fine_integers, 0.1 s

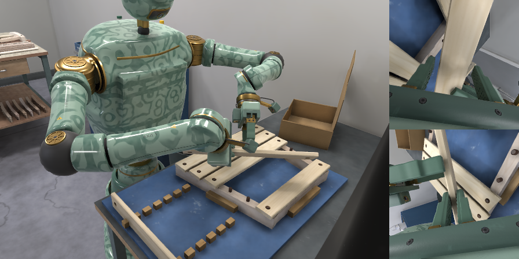R 506 -35 181, -16 73 -66, 46 -54 -71, 11. L 530 17 176, 46 -54 -71, 46 -53 71, 64. Base. Camera 867 -571 605, -59 64 -49, 72 69 2
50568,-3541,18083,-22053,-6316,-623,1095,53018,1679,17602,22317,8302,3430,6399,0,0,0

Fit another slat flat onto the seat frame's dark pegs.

50549,-3564,18126,-22034,-6318,-642,0,52995,1632,17539,22311,8300,3437,3799,9,9,-1
